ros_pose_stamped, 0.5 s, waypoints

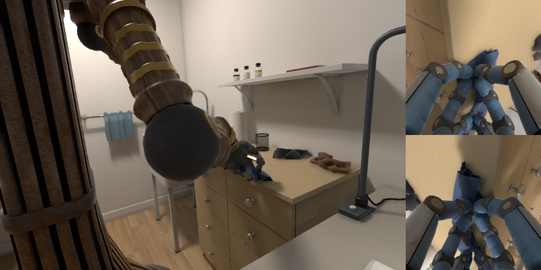R 565 -177 171, 64 10 -76, -58 71 -40, 14, tips 0 -17 179, 16 0 179, 0 17 179, -17 0 179. L 567 -38 170, 64 -11 -76, 59 70 40, 14, tips 0 17 179, 15 0 178, 0 -17 179, -17 0 179. Base. Camera 0 -781 494, 48 86 -18, 86 -50 -7
right_pose: {position: {x: 0.5649, y: -0.1767, z: 0.1712}, orientation: {x: -0.372, y: 0.861, z: -0.085, w: 0.334}}
right_gripper: {position: 0.0143}
right_thumb: {thumb_x: 0.0000, thumb_y: -0.0172, thumb_z: 0.1791}
right_index: {index_x: 0.0159, index_y: -0.0003, index_z: 0.1789}
right_middle: {middle_x: -0.0001, middle_y: 0.0166, middle_z: 0.1786}
right_ring: {ring_x: -0.0168, ring_y: 0.0000, ring_z: 0.1790}
left_pose: {position: {x: 0.5668, y: -0.0375, z: 0.1704}, orientation: {x: 0.379, y: 0.858, z: 0.084, w: 0.337}}
left_gripper: {position: 0.0143}
left_thumb: {thumb_x: 0.0000, thumb_y: 0.0170, thumb_z: 0.1786}
left_index: {index_x: 0.0153, index_y: 0.0002, index_z: 0.1782}
left_middle: {middle_x: -0.0002, middle_y: -0.0169, middle_z: 0.1788}
left_ring: {ring_x: -0.0166, ring_y: 0.0004, ring_z: 0.1789}
base: {forward: 0.0000, left: 0.0000, turn_left: 0.000}

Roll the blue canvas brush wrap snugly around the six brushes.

right_pose: {position: {x: 0.5643, y: -0.1769, z: 0.1703}, orientation: {x: -0.372, y: 0.862, z: -0.085, w: 0.334}}
right_gripper: {position: 0.0140}
right_thumb: {thumb_x: 0.0000, thumb_y: -0.0173, thumb_z: 0.1788}
right_index: {index_x: 0.0202, index_y: 0.0017, index_z: 0.1811}
right_middle: {middle_x: 0.0005, middle_y: 0.0171, middle_z: 0.1786}
right_ring: {ring_x: -0.0171, ring_y: 0.0000, ring_z: 0.1788}
left_pose: {position: {x: 0.5653, y: -0.0376, z: 0.1687}, orientation: {x: 0.379, y: 0.858, z: 0.084, w: 0.336}}
left_gripper: {position: 0.0145}
left_thumb: {thumb_x: 0.0000, thumb_y: 0.0163, thumb_z: 0.1791}
left_index: {index_x: 0.0237, index_y: -0.0027, index_z: 0.1821}
left_middle: {middle_x: 0.0001, middle_y: -0.0163, middle_z: 0.1789}
left_ring: {ring_x: -0.0173, ring_y: 0.0004, ring_z: 0.1790}
